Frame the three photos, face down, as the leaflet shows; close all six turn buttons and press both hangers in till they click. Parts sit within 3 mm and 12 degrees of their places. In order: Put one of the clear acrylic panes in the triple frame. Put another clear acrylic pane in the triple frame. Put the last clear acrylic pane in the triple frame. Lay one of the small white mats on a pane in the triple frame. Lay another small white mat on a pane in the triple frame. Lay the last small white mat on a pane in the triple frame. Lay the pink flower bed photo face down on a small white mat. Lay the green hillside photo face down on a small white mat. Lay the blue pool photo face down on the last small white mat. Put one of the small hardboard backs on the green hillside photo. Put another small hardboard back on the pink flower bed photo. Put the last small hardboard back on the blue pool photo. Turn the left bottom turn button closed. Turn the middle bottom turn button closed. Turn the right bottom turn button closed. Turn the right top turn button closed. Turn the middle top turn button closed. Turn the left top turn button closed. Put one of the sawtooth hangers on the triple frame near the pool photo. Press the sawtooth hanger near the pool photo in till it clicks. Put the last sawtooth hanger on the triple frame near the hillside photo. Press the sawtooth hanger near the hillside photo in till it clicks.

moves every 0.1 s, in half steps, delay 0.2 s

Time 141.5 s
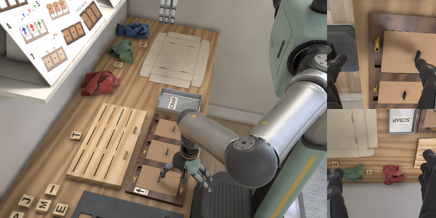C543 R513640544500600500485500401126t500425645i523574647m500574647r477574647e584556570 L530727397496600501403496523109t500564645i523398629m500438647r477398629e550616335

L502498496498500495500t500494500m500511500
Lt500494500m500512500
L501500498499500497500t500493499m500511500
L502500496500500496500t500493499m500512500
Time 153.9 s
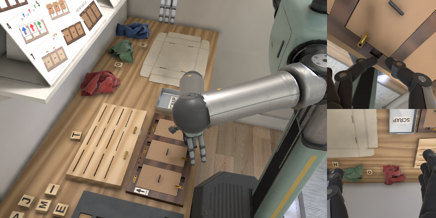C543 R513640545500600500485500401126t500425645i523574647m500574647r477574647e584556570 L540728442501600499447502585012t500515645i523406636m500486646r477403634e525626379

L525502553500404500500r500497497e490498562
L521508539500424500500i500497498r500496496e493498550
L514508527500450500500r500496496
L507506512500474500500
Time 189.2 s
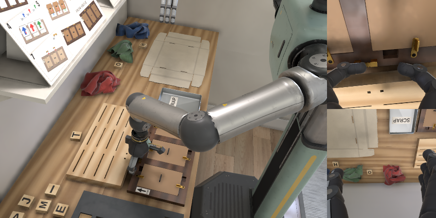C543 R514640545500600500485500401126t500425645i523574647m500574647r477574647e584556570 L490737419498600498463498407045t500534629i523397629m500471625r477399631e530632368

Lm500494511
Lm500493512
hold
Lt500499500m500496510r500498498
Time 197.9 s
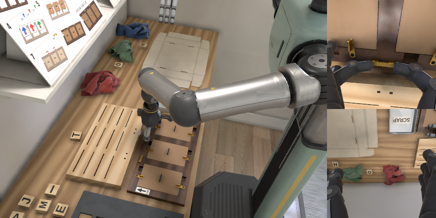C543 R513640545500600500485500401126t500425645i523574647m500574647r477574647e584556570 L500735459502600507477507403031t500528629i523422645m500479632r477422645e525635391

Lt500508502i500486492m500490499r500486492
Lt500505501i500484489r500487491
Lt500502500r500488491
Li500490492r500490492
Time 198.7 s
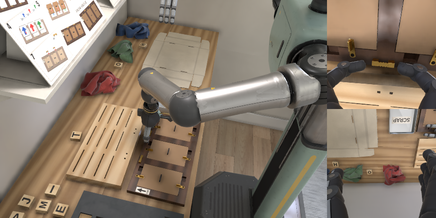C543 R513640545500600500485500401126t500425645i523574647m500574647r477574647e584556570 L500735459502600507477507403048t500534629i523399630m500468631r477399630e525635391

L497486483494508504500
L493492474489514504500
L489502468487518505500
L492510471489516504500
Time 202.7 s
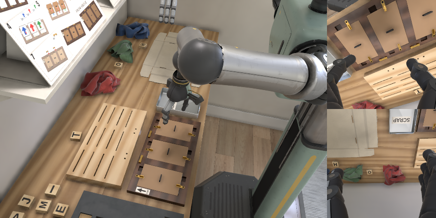C543 R513640545500600500485500401126t500425645i523574647m500574647r477574647e584556570 L522692445497600498433497426086t500552645i523398629m500449647r477397629e526590380

hold
hold
hold
hold
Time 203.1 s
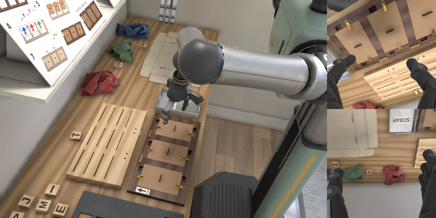C543 R513640545500600500485500401126t500425645i523574647m500574647r477574647e584556570 L522692446497600498433497426086t500552645i523398629m500449647r477397629e526590380

hold
hold
hold
hold
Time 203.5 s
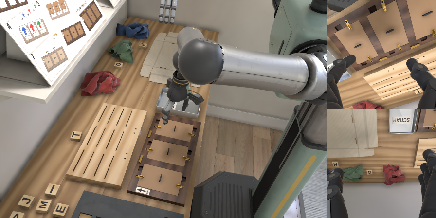C543 R513640545500600500485500401126t500425645i523574647m500574647r477574647e584556570 L522692446497600498433497426086t500552645i523398629m500449647r477397629e526590380

done
